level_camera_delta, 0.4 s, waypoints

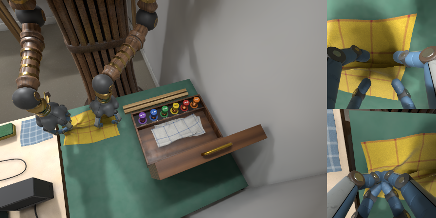R -408 874 366, 13 99 5, 91 -10 -39, 2, tips 0 -10 179, 9 0 181, -3 12 181, -13 4 178. L -229 890 429, -13 99 -5, 36 10 93, 69, tips 0 44 179, 45 1 179, 1 -44 179, -45 0 179. Camera 922, 8 87 49, 100 -9 0

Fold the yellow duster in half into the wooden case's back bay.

R500501500500500500498t500537470i450501451m503447450r546496459 L500510500500500500498t500499500i499499500m499501500r501500500
